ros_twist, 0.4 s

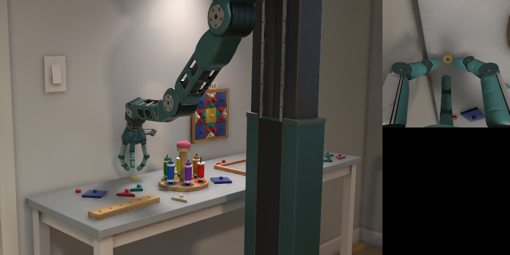R 108 -575 51, 1 -6 -100, 34 94 -5, 29, tips 0 -23 152, 20 11 152, -20 12 152. Base. Camera 916 1154 481, -52 -84 -15, -85 52 1

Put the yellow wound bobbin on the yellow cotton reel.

twist: {linear: {x: 0.000, y: -0.002, z: -0.012}, angular: {x: 0.01, y: -0.01, z: 0.04}}
gripper: {position: 0.029}
thumb: {thumb_x: 0.000, thumb_y: 0.000, thumb_z: 0.000}
index: {index_x: 0.000, index_y: 0.000, index_z: 0.000}
middle: {middle_x: 0.000, middle_y: 0.000, middle_z: 0.000}
cmd_vel: {linear: {x: 0.000, y: 0.000}, angular: {z: 0.000}}
